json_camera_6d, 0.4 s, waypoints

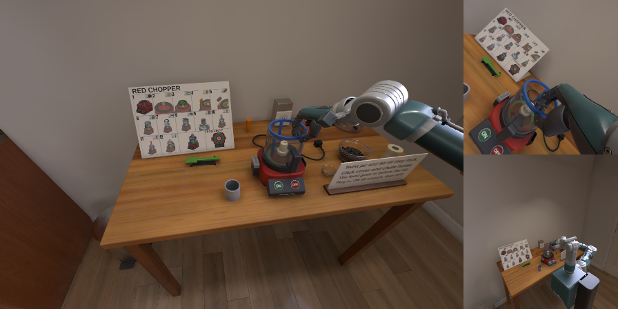R 214 -53 560, -9 61 79, -42 -74 53, 4, tips 16 40 122, 25 58 125, 10 59 125, -10 43 56, -22 42 51. Base. Camera 554, 0 -75 -67
{"arm": {"position": [0.214, -0.053, 0.560], "rotation": [-0.904, 0.284, -0.321, -0.419, -0.740, 0.526], "gripper": 0.004, "thumb": [0.016, 0.040, 0.122], "index": [0.025, 0.058, 0.125], "middle": [0.010, 0.059, 0.125], "ring": [-0.010, 0.043, 0.056], "little": [-0.022, 0.042, 0.051]}, "base": [0.000, 0.000, 0.000]}

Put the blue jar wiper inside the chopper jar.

{"arm": {"position": [0.213, -0.048, 0.565], "rotation": [-0.903, 0.284, -0.322, -0.420, -0.736, 0.531], "gripper": 0.028, "thumb": [0.015, 0.021, 0.125], "index": [0.024, 0.065, 0.126], "middle": [0.007, 0.065, 0.125], "ring": [-0.010, 0.040, 0.061], "little": [-0.021, 0.040, 0.056]}, "base": [0.000, 0.000, 0.000]}
